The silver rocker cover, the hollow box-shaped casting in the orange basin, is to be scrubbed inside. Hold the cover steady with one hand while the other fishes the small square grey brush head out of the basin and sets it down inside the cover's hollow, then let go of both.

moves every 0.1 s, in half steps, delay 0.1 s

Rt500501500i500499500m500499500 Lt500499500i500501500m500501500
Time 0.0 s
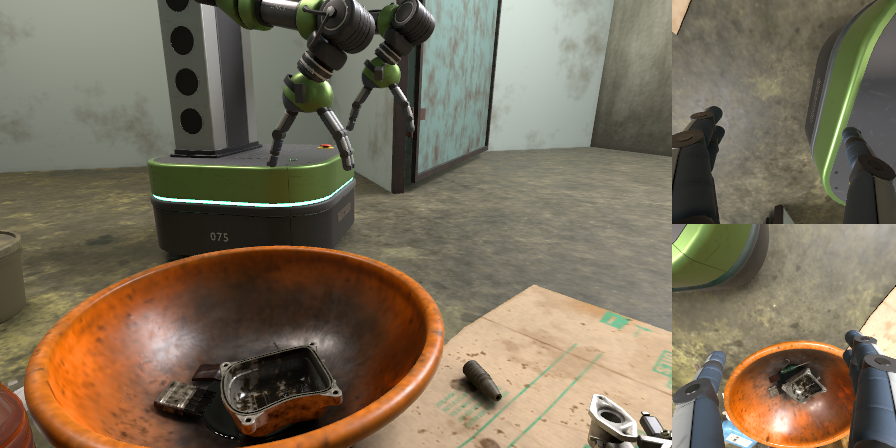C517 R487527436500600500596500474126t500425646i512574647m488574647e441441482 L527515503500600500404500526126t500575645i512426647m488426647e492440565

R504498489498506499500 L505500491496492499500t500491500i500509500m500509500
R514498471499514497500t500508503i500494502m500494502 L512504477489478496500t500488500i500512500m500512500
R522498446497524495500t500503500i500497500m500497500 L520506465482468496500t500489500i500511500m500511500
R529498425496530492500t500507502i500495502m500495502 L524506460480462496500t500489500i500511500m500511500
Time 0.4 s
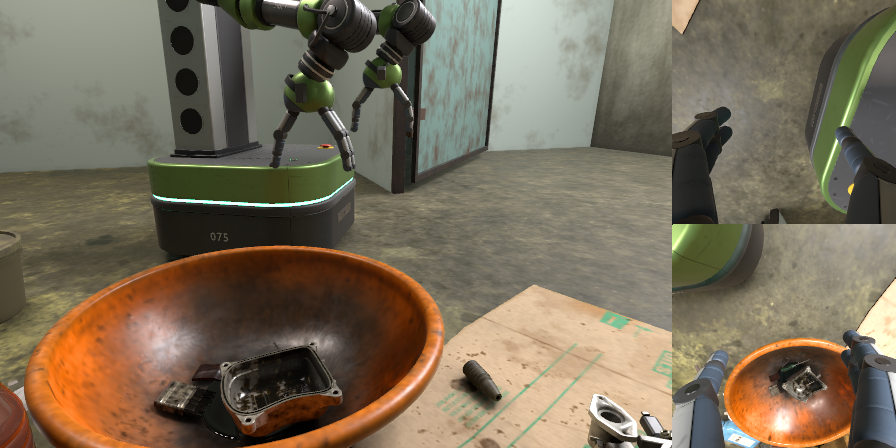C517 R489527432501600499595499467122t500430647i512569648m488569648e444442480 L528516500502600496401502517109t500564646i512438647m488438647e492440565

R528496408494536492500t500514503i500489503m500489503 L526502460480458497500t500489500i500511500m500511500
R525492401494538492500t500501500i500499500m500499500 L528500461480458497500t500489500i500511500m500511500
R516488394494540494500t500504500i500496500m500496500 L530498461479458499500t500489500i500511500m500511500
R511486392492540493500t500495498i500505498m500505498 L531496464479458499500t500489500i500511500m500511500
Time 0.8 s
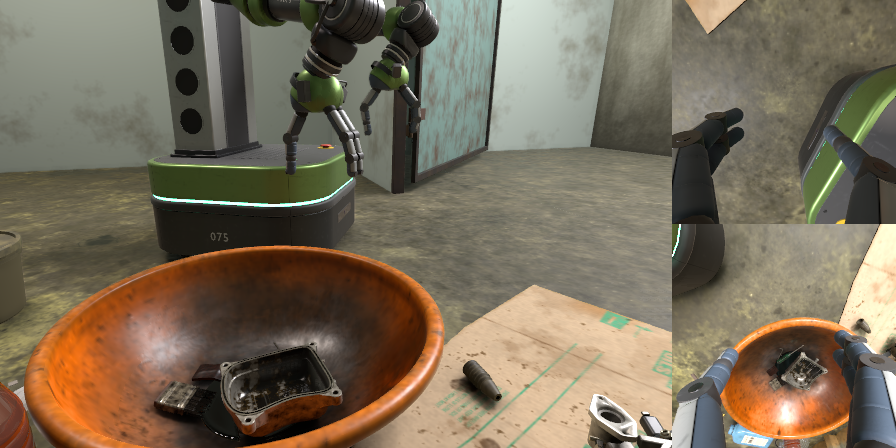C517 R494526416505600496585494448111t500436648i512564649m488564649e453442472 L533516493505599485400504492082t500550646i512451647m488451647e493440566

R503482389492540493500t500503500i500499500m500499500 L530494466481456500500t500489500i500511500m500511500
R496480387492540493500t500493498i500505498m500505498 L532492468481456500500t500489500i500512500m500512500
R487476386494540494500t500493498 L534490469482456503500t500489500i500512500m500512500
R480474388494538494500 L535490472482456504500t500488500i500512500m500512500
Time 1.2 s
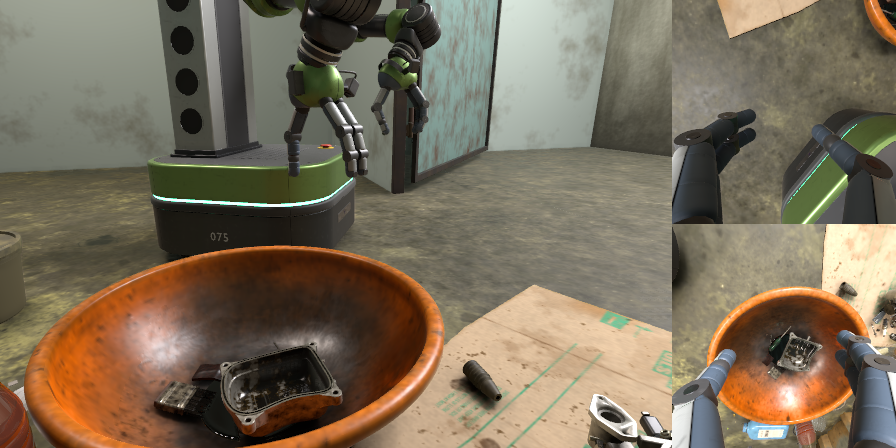C517 R494524397507599490570488430118t500432647i512567647m488567647e459441460 L539515487510597477406501467054t500537646i512465647m488465647e493441567

R473472392494538494500i500502499m500502499 L538488475482456504500t500487500i500512500m500512500
R466472394494536494500 L539488477482456504500t500496499i500504499m500504499
R461470401493534496500 L539486479483458507500t500487496i500511497m500511497
R461470409493532496500 L538486481483458507500t500496499i500503499m500503499
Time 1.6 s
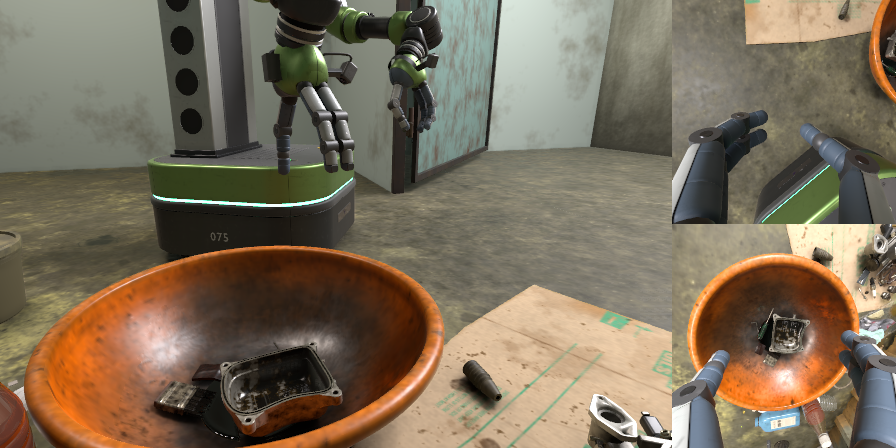C517 R489519378508599486553483417123t500429646i512569647m488569647e461438449 L545514482513594470417494444032t500525645i512476646m488476646e493441568

R461472420495530496500 L540486482483458507500t500488497i500508498m500508498
R462474430495526496500 L540484486482458509500t500502502i500500502m500500502
R465478442496522499500 L540484488482458509500t500497499i500503500m500503500
R468480451496518499500 L541484491484458509500t500505502i500498501m500498501
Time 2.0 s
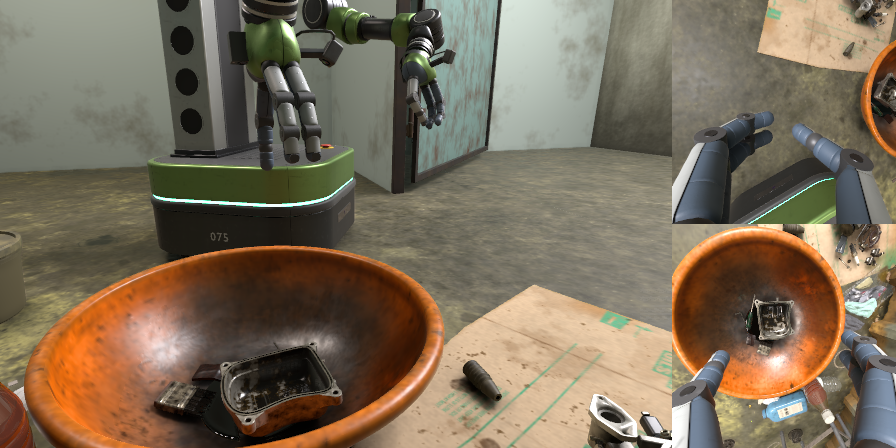C517 R482515366508598482539480410123t500429646i512569647m488569647e461436440 L552511479516592464434483427022t500519644i512480646m488480646e493441568

R478484465496512499500 L534488494487466508500
L520492496
hold
hold
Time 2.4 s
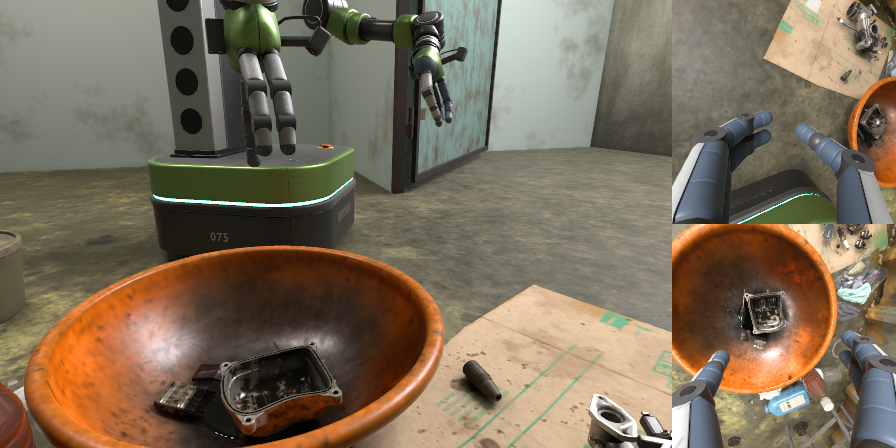C517 R479513361507598480534479408123t500429646i512569647m488569647e460435438 L557510478518591462446477419026t500522645i512479646m488479646e493441569

R498498499
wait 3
R499496502 L499496502
hold
hold
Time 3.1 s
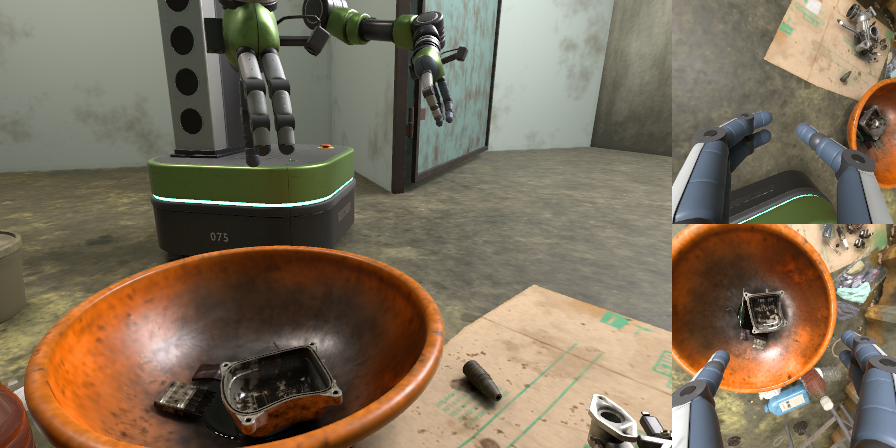C517 R479513361507598480534479408123t500429646i512569647m488569647e460435438 L557509478518591462446477419026t500522646i512479646m488479646e493441569

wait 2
R499502502 L498504499
R499512502e501514498 L498514499e500514500
R499524502e501526498 L500526500e500528500
R500536500e501540498 L499536502e499542502
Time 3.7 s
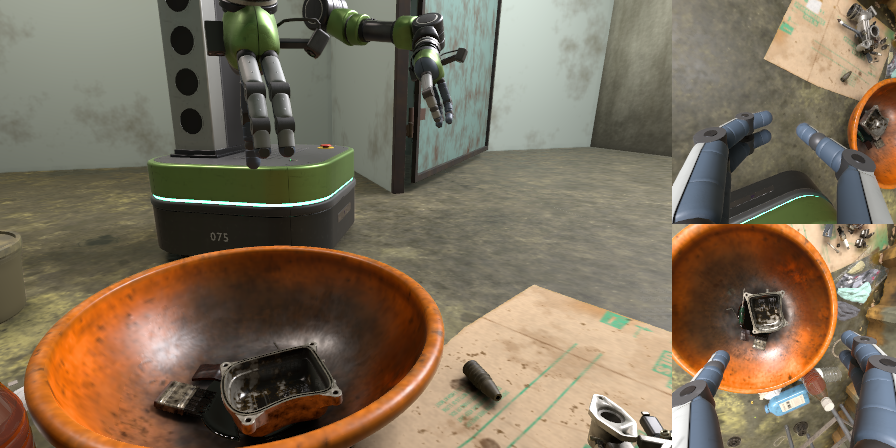C517 R479515361507598480534479408123t500429646i512569647m488569647e460437438 L556512478519591462446477419026t500522646i512479646m488479646e493442569

R500544500e501546498 L499546502e500548500
R500556500e501550496 L499556502e501550498
R500560500e501550496 L500560500e503552499
R500558500e501552496 L500558500e503552499
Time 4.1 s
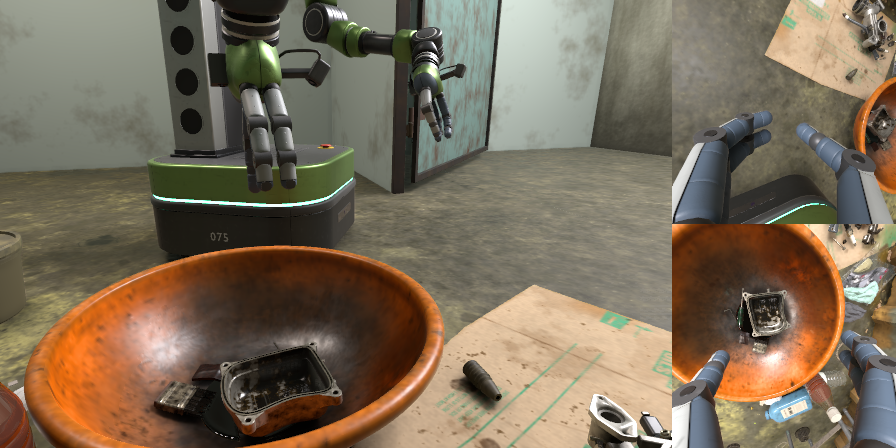C517 R479525361507598480534479408123t500429646i512569647m488569647e461445437 L556521478518591462446477419026t500522646i512479646m488479646e493451569

R499554502e501552498 L500554500e500554500
R499552502e501552498 L500552500e500554500
R499552502e501552498 L500552500e500554500
R499550502e501552498 L499550502e500554500
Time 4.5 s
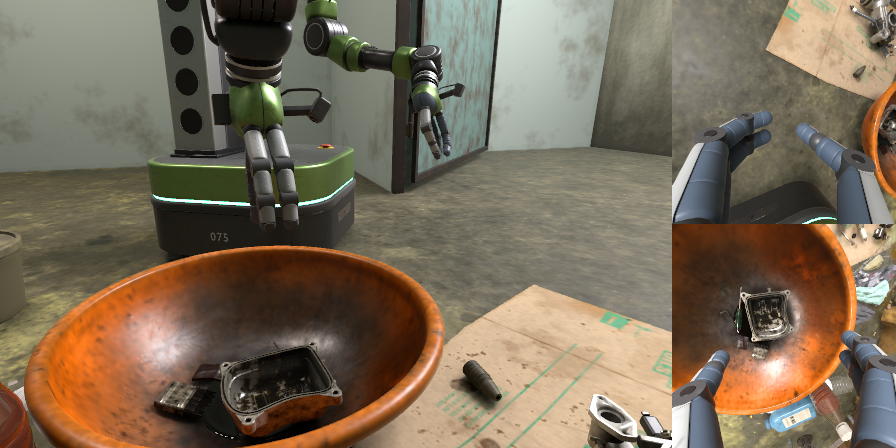C517 R479534361507598480534479408123t500429646i512569647m488569647e461454437 L557530478519591462446477419026t500522646i512479646m488479646e493460569

R497550501e501552498 L499552502e500552500
R497548501e501552498 L499550502e500552500
R500548500e501552498 L500548500e500552500
R500550500e501552498 L500550500e500552500
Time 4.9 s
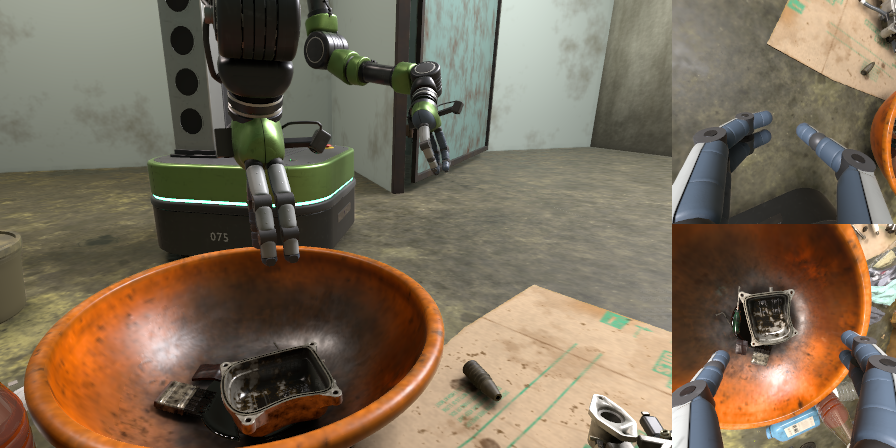C517 R479543361507598480534479408123t500429646i512569647m488569647e461462437 L557539478518591462446477419026t500522646i512479646m488479646e493469569

R500548500e501552498 L500550500e500552500
R499550502e501552498 L500552500e500552500
R499548502e501552498 L500550500e500552500
R499550502e501552498 L500550500e500552500
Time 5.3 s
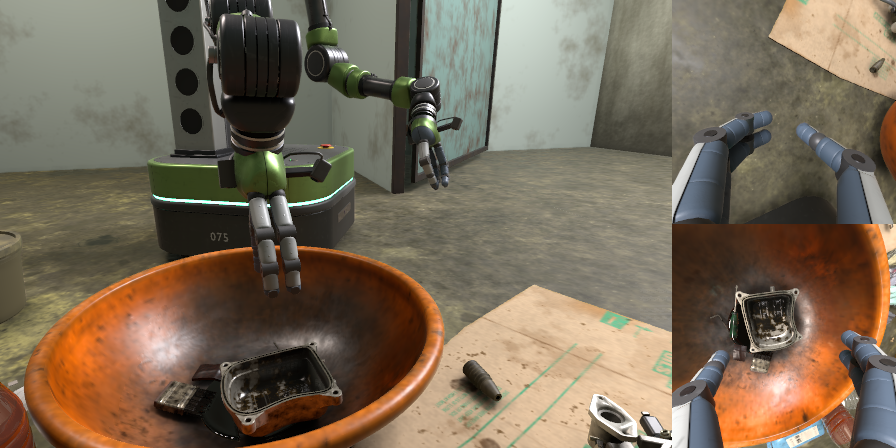C517 R479552361507598480534479408123t500429646i512569647m488569647e461471437 L557548478519591462446477419026t500522646i512479646m488479646e493477569

R500550500e501552498 L499550502e500552500
R500550500e501552498 L499550502e500552500
R500550500e501552498 L499550502e499552502
R500550500e501552498 L500550500e500552500
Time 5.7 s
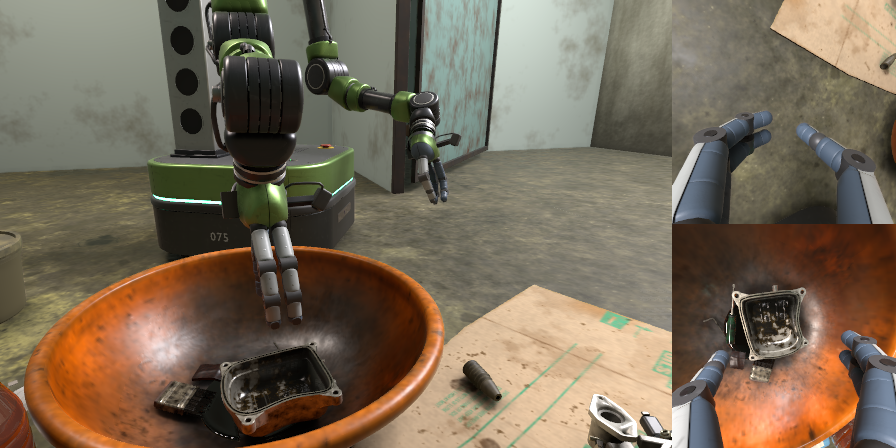C517 R479561361507598480534479408123t500429646i512569647m488569647e461480437 L557557479518591462446477419026t500522646i512479646m488479646e493486569

R500548500e501552498 L500550500e500552500
R500548500e501552498 L498550499e500552500
R500550500e501552498 L498550499e500552500
R499548502e500552500 L500548500e499552502
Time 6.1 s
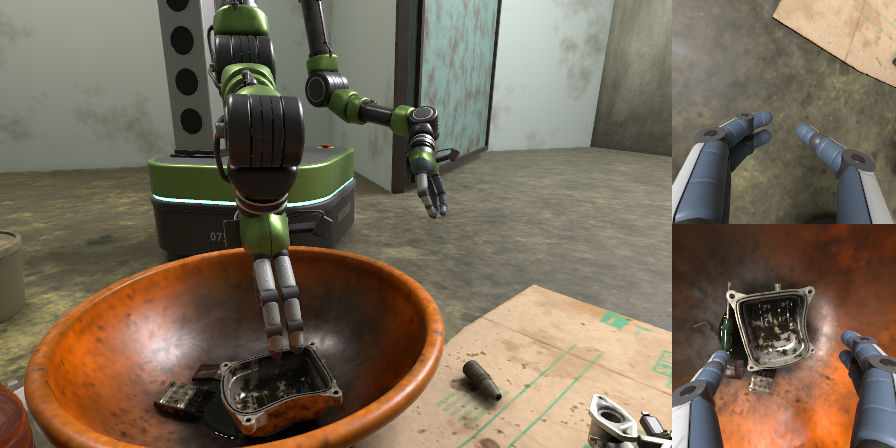C517 R479569361507598480534479408123t500429646i512569647m488569647e461489437 L556565478518591462446477419026t500522646i512479646m488479646e493495569

R499542502e499552502 L500542500e497552501
R499530502e499546502 L500532500e497546503
R500518500e500532500 L500520500e497532501
hold
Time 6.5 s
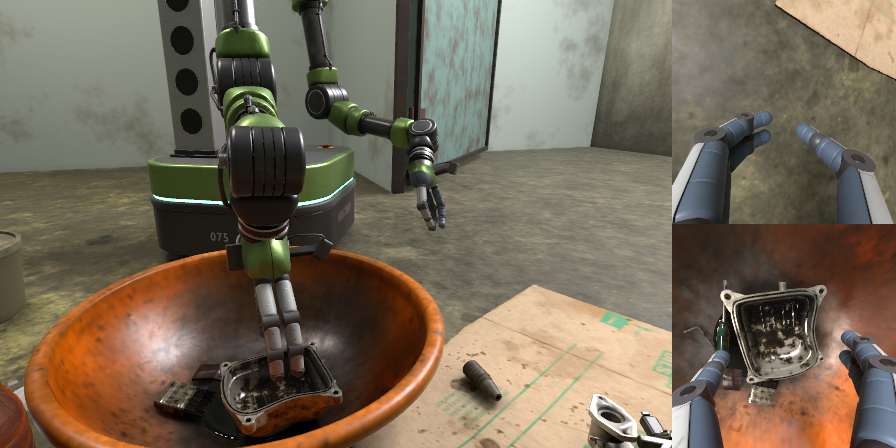C517 R479575361507598480534479408123t500429646i512569647m488569647e460497438 L556572478518591462446477419026t500522646i512479646m488479646e493503569

hold
hold
R501520498510500501500
R501542496520500504500
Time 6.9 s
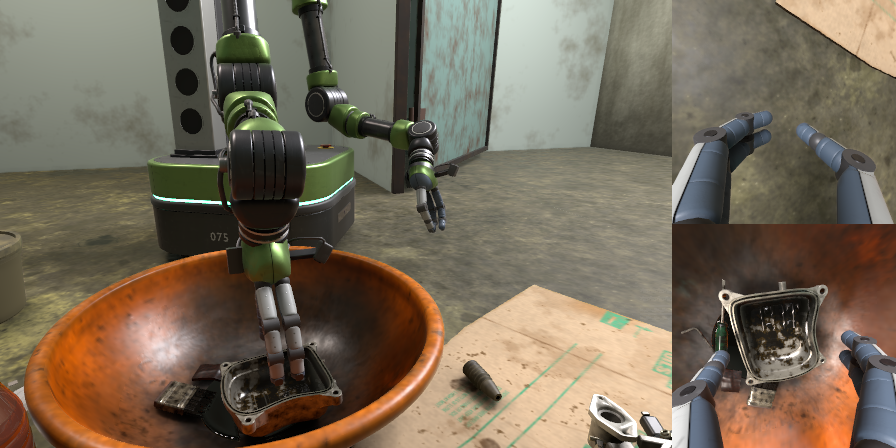C517 R479577361507598481534480408123t500429646i512569647m488569647e461497437 L556572478518591462446477419026t500522646i512479646m488479646e493503569

R502554494523500506500
R503554499522500505500
R502544501513500504500
R501532503508500503500
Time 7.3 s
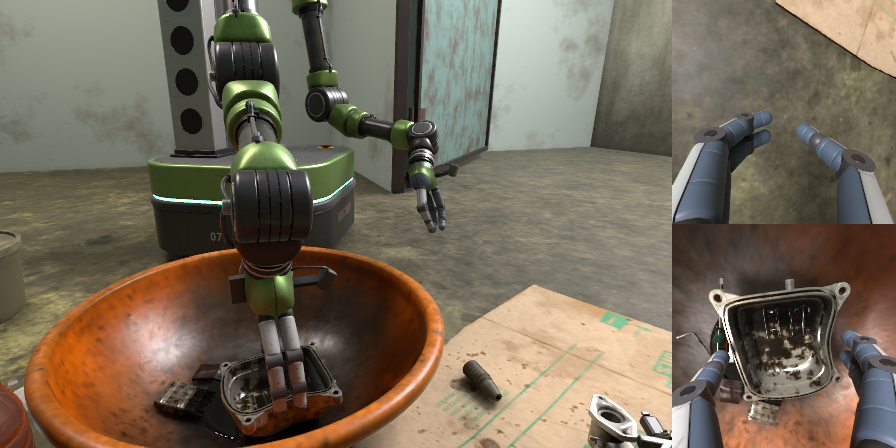C517 R480586361504600494534493406123t500429646i512569646m488569646e464489422 L556572478518591462446477419026t500522646i512479646m488479646e493503569

R499520502
R500508500
hold
Rt500503500i500496500m500496500
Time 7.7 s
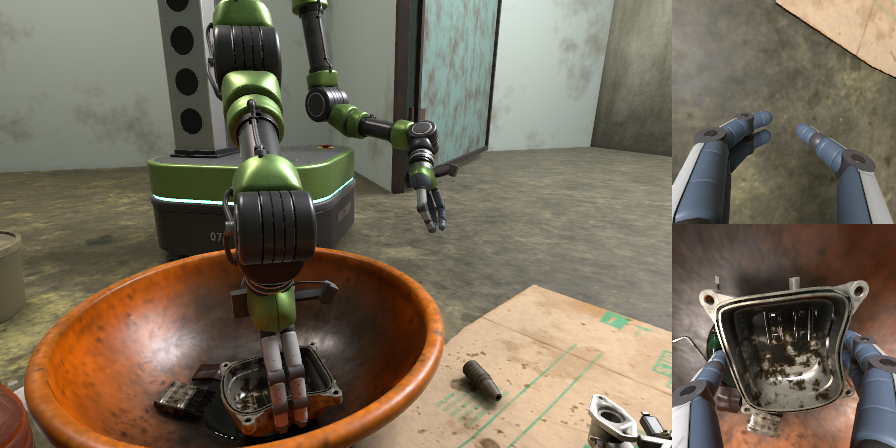C517 R480588361503600495534494406123t500429646i512569646m488569646e466486418 L556572478518591462446477419026t500522646i512479646m488479646e493503569

Rt500511500i500488500m500488500
Rt500511500i500488500m500488500
Rt500510500i500495500m500495500
Rt500497500i500495500m500501500
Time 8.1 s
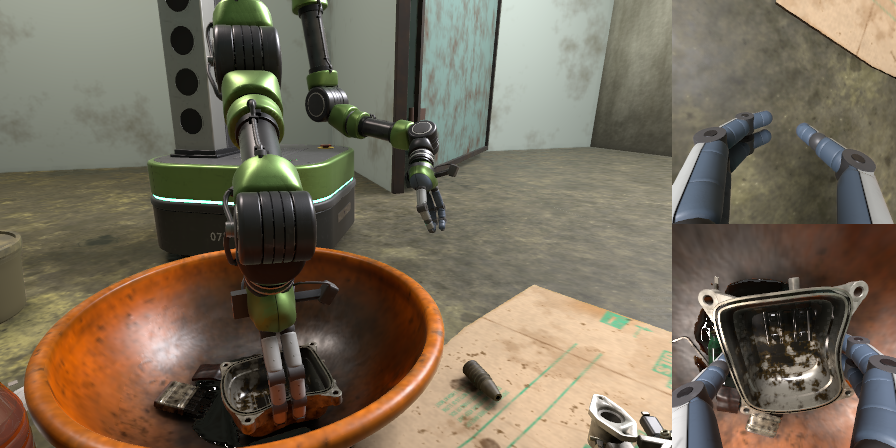C517 R480589361503600495534494406103t500439646i512558647m488560646e466486418 L556572478518591462446477419026t500522646i512479646m488479646e493503569

Rt500505501i500495501m500493501
Rt500513501i500490501m500487501
Rt500522501i500487501m500484501
Rt500519501i500486501
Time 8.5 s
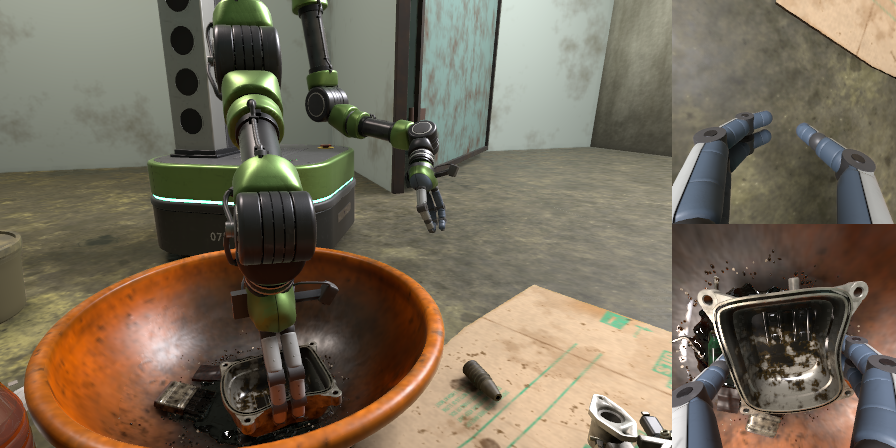C517 R480589361503600495534494406100t500441646i512557647m488559646e466486418 L556572478518591462446477419026t500522646i512479646m488479646e493503569

Ri500485501m500484501
Rt500516502m500483502
hold
hold
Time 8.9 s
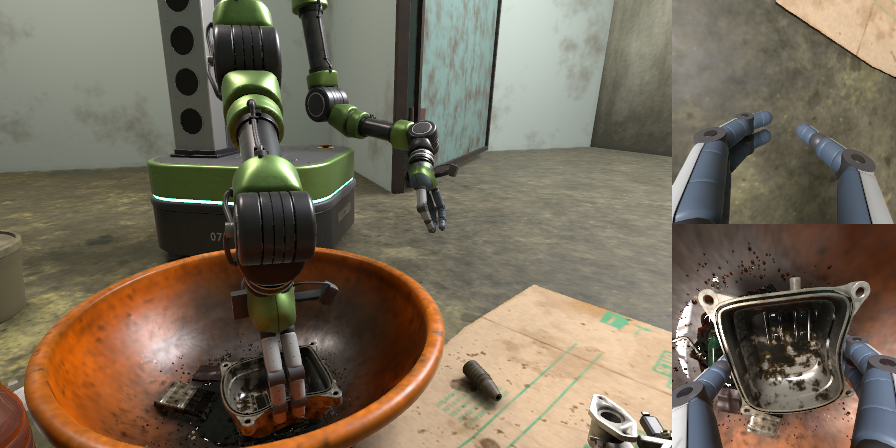C517 R480589361504600495534494406099t500442646i512557647m488560646e466486418 L556572478518591462446477419026t500522646i512479646m488479646e493503569

R500492500
R500486500
R500476500
R500470500
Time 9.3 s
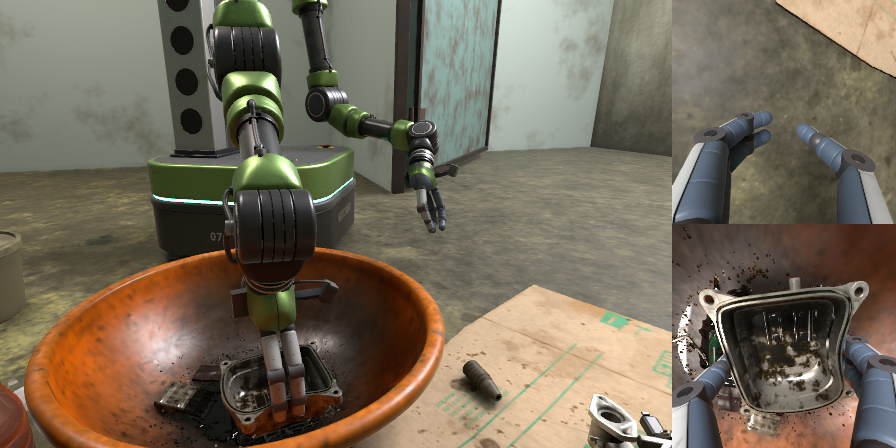C517 R480587361503600495534494406099t500442646i512557647m488560646e465487420 L556572478518591462446477419026t500522646i512479646m488479646e493503569

R499468502
R499468502
R499476502
hold
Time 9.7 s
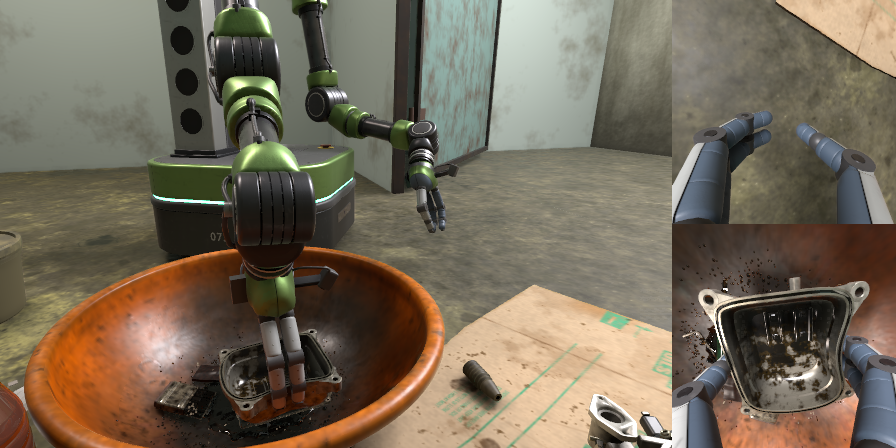C517 R480583361503600495534494406099t500442646i512557647m488560646e464490424 L556572478518591462446477419026t500522646i512479646m488479646e493503569

hold
hold
hold
hold
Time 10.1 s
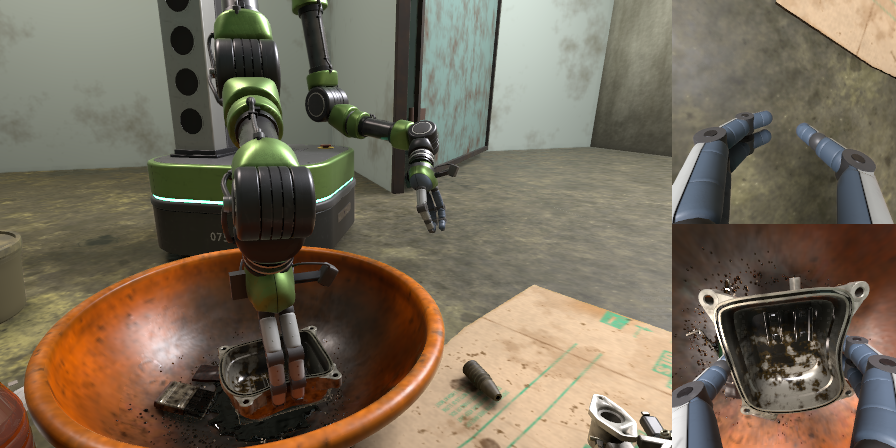C517 R480582361503600495534494406099t500442646i512557647m488560646e464490424 L556572478518591462446477419026t500522646i512479646m488479646e493503569

hold
R501496498
hold
hold
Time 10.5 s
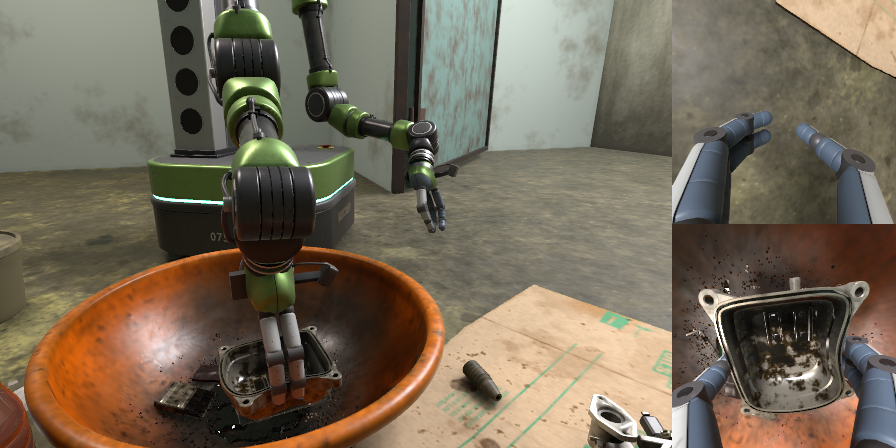C517 R480582361503600495534494406099t500442646i512557647m488560646e464490423 L556572478518591462446477419026t500522646i512479646m488479646e493503569

hold
hold
hold
hold
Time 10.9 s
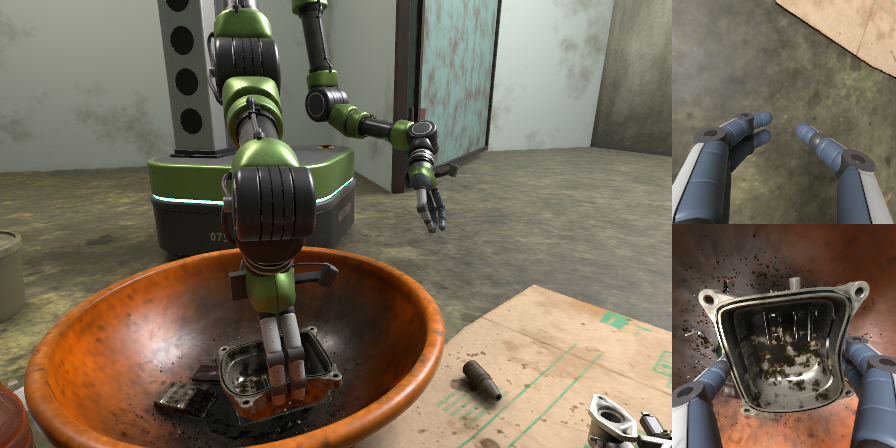C517 R480582361503600495534494406099t500442646i512557647m488560646e464490423 L556572478518591462446477419026t500522646i512479646m488479646e493503569

hold
hold
hold
hold
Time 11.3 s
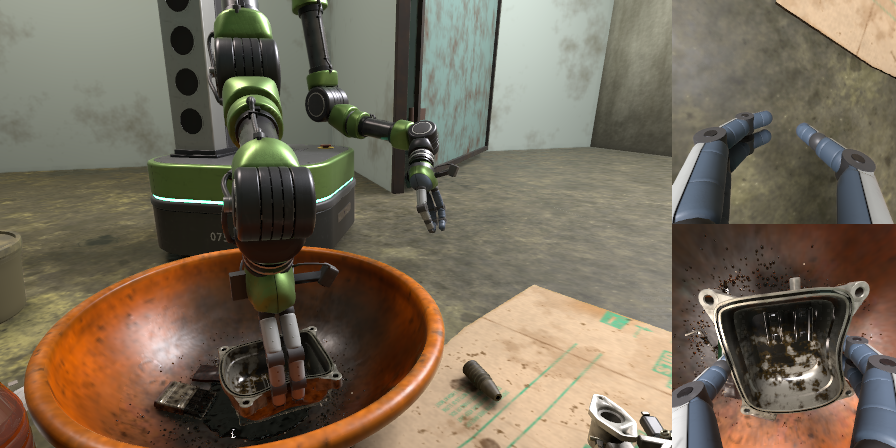C517 R480582361503600495534494406099t500442646i512557647m488560646e464489423 L556572478518591462446477419026t500522646i512479646m488479646e493503569

hold
hold
hold
hold
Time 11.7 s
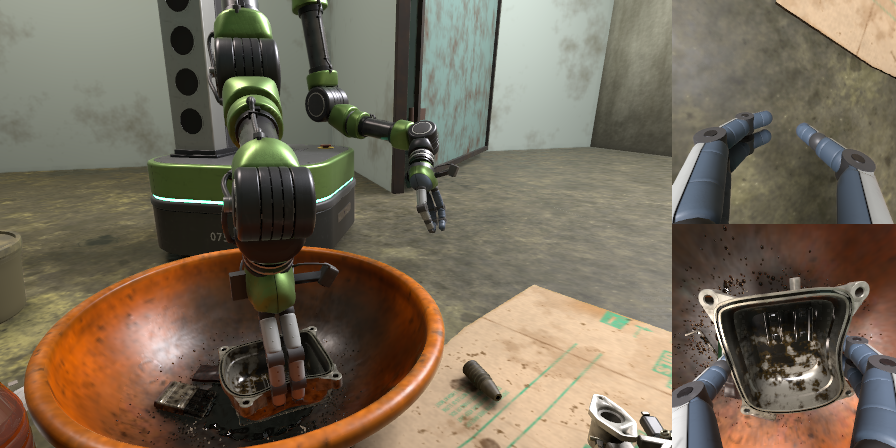C517 R480582361503600495534494406099t500442646i512557647m488560646e464489423 L556572478518591462446477419026t500522646i512479646m488479646e493503569

hold
hold
hold
R508480509491500497500
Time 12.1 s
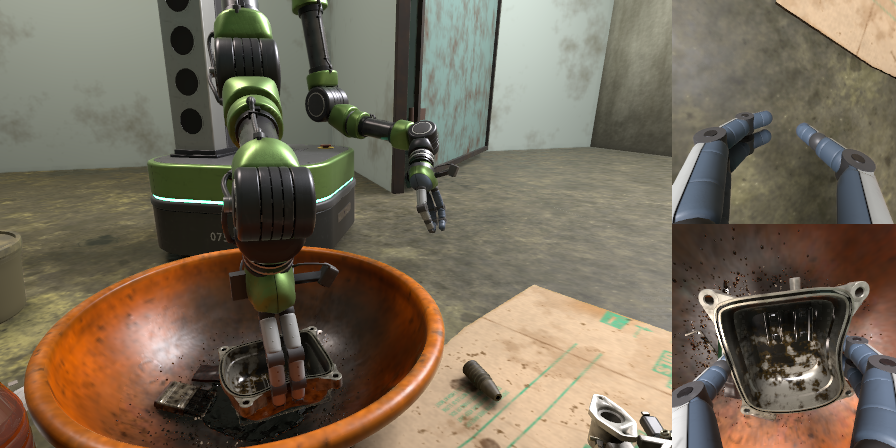C517 R480582361503600495534494406099t500442646i512557647m488560646e464490423 L556572478518591462446477419026t500522646i512479646m488479646e493503569

R516462520481500494500
R526442536470496490500
R532426544461492489500
R539412553460488487500
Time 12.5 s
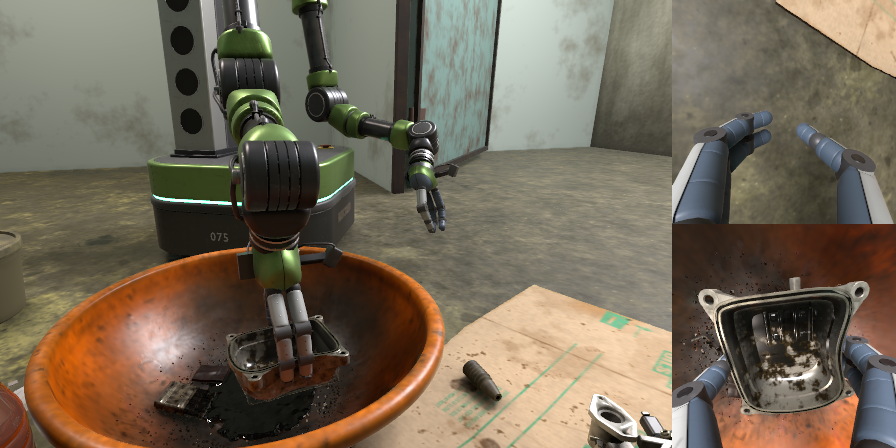C517 R483575365508598481535479409099t500442646i512557647m488560647e461499441 L556572478518591462446477419026t500522646i512479646m488479646e493503569

R544398557460486487500
R547392560461484485500
R549390563461482485500
R554396566465482484500
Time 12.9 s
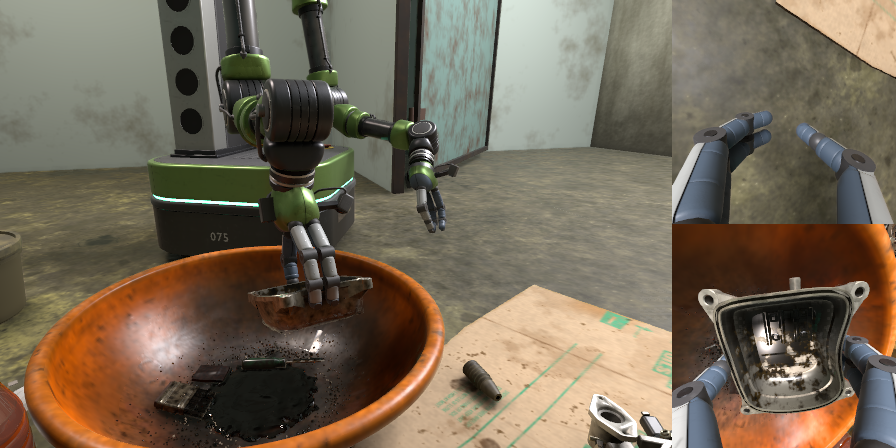C517 R491558375518590460540456420099t500442646i512557647m488559647e456504462 L556572478518591462446477419026t500522646i512479646m488479646e493503569

R561408571473482485500
R568430580484480486500
R576454589492480487500
R582476595499480489500
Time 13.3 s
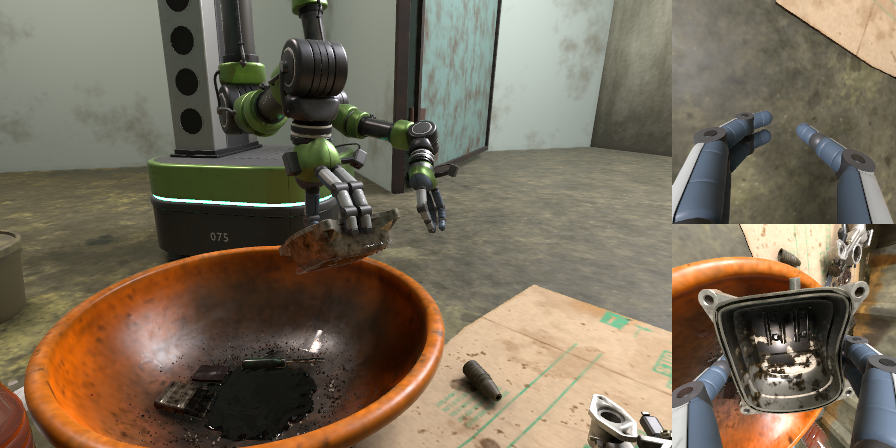C517 R503545388530583452545444431099t500442646i512557647m488559647e451505475 L556572478518591462446477419026t500522646i512479646m488479646e493503569

R584488596503480491500
R586494596507478492500
R586496596509478492500
R585500598509478491500
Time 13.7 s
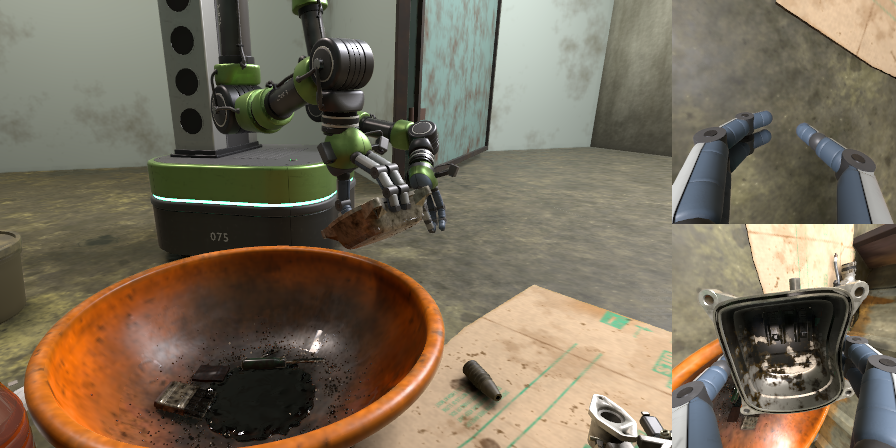C517 R518544404539582458550443435099t500442646i512557647m488559647e447505478 L556572478518591462446477419026t500522646i512479646m488479646e493503569

R585504598511478493500
R583520593513478498500
R579540585515478507500
R568566573516480514500
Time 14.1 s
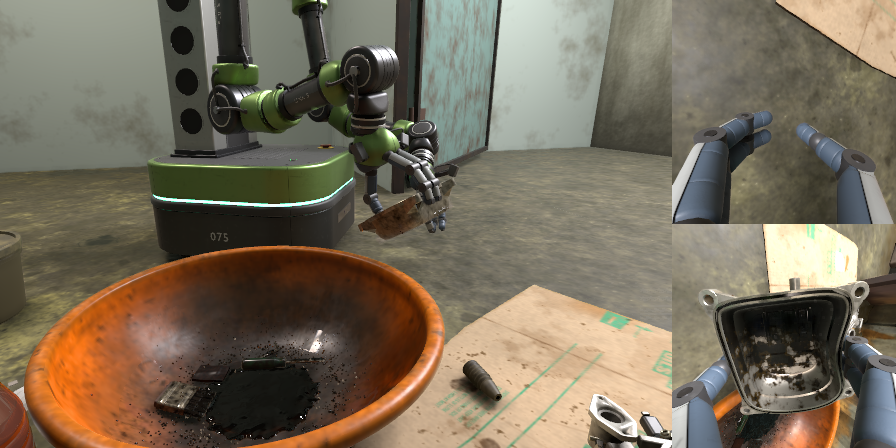C517 R532548420544584469558447438099t500442646i512557647m488559647e448505476 L556572478518591462446477419026t500522646i512479646m488479646e493503569

R561586565516480520500
R553600556518480527500
R551604551519482532500
R546598545518484535500
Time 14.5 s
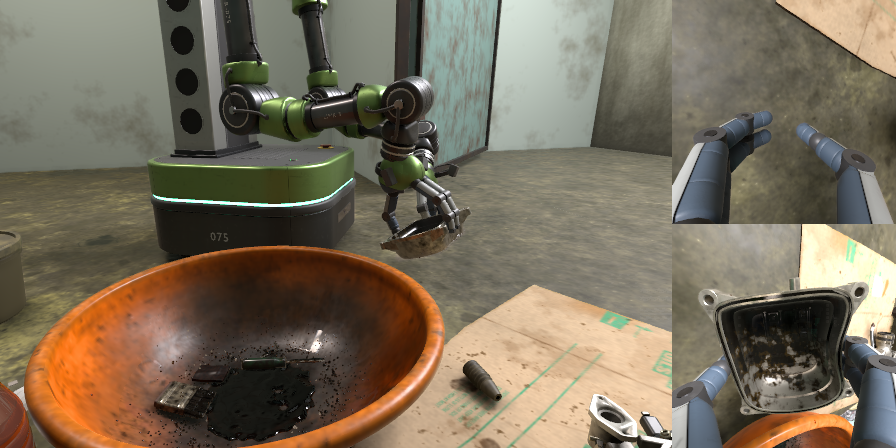C517 R542564430534592483571463440099t500442646i512557647m488559647e459505469 L556572478518591462446477419026t500522646i512479646m488479646e493503569

R541590541517486537500
R534582532516486539500
R525574525515488539500
R516564516511492529500
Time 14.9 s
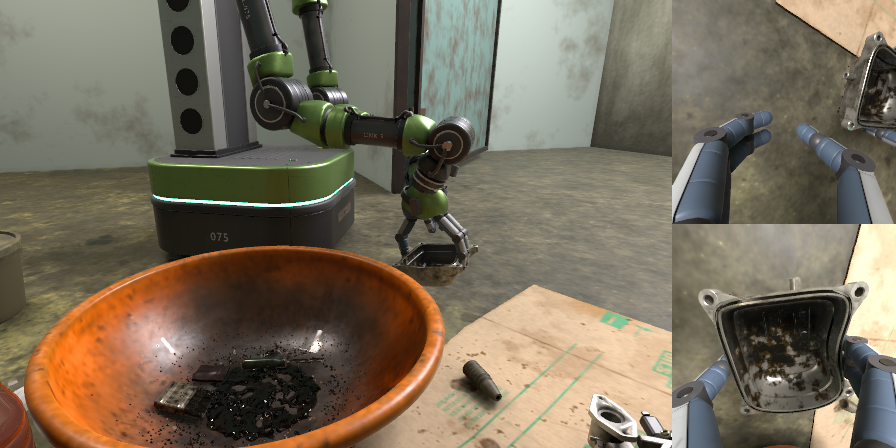C517 R547580437513599494582486444099t500442646i512557647m488559647e478501462 L556572478518591462446477419026t500522646i512479646m488479646e493503569

R509556509508496520500
R505544504504498512500
R502532501
R500516500501500503500
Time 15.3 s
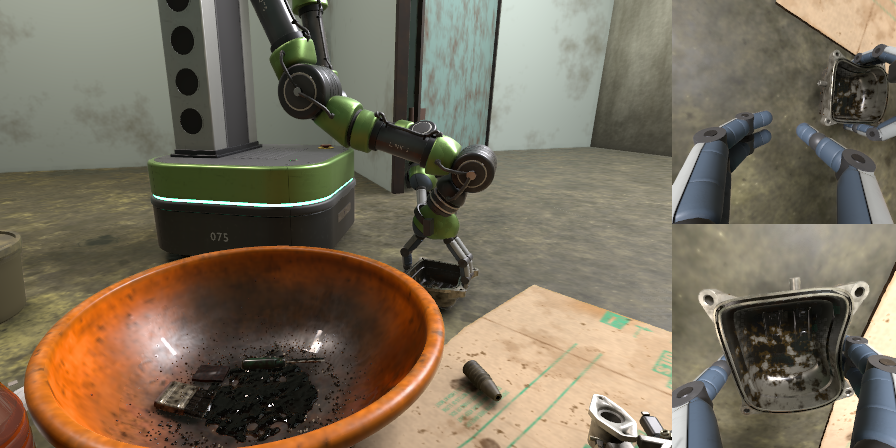C517 R549589438503600498584496445099t500442646i512557647m488559647e489496458 L556572478518591462446477419026t500522646i512479646m488479646e493503569

hold
hold
hold
hold
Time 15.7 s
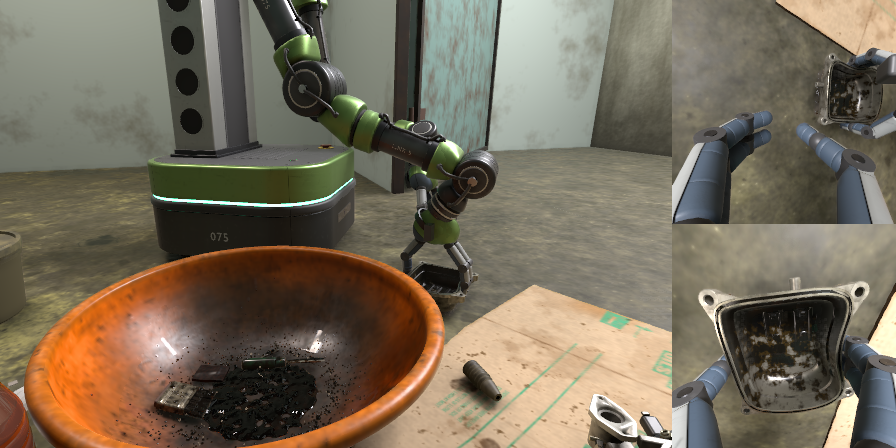C517 R548590438503600498584497445099t500442646i512557647m488559647e490495458 L556572478518591462446477419026t500522646i512479646m488479646e493503569

R500500500
R500504500t500512501i500489501m500488501
R500504500t500504501i500496501m500496501
Rt500499500i500501500m500501500
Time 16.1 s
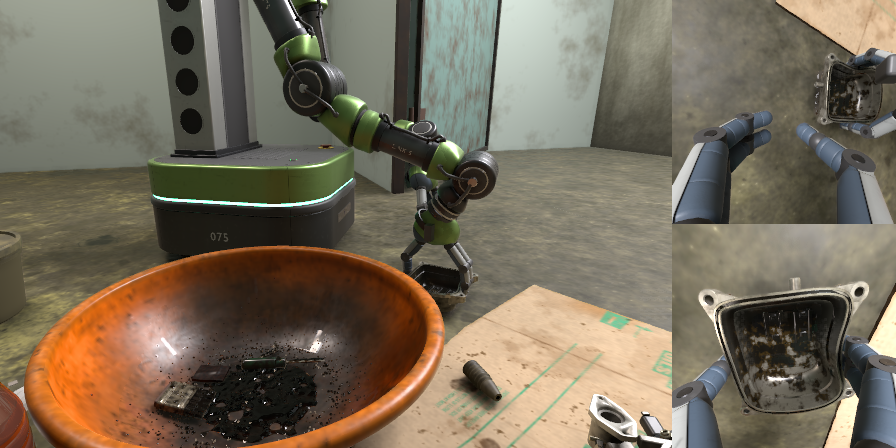C517 R549590438503600498584497445100t500441646i512557647m488560646e490495458 L556572478518591462446477419026t500522646i512479646m488479646e493503569

Rt500498500i500502500m500502500
Rt500497500i500503500m500503500
Rt500496500i500504500m500504500
Rt500492500i500508500m500507500
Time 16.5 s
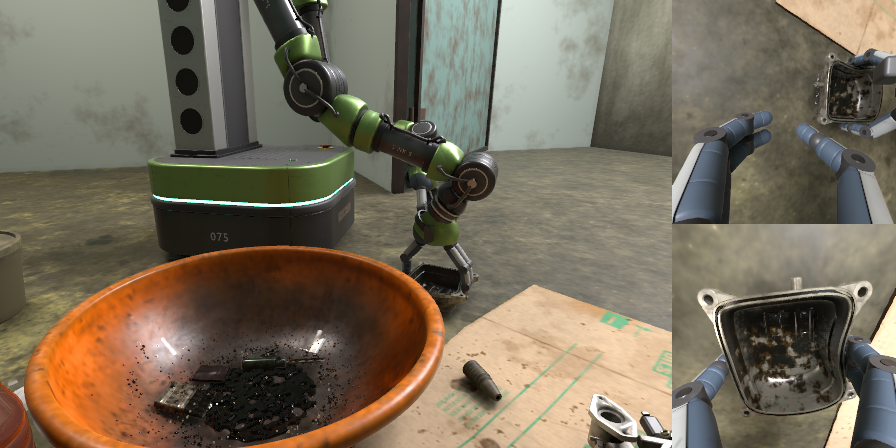C517 R548591438503600498584497445108t500437646i512561647m488564646e490495458 L556572478518591462446477419026t500522646i512479646m488479646e493503569

Rm500504500
hold
hold
hold
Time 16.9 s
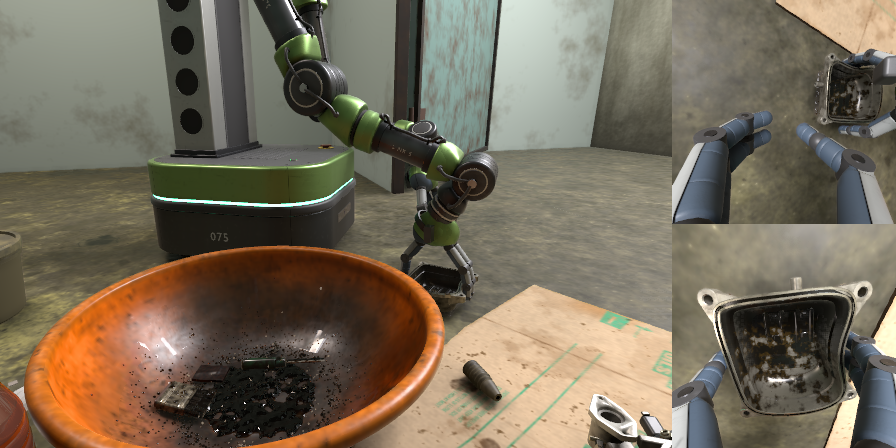C517 R548591438503600498584497445120t500431645i512568647m488568646e490495458 L556572478518591462446477419026t500522646i512479646m488479646e493503569

hold
R500496500
R500478500499500497500
R498456499498500493500
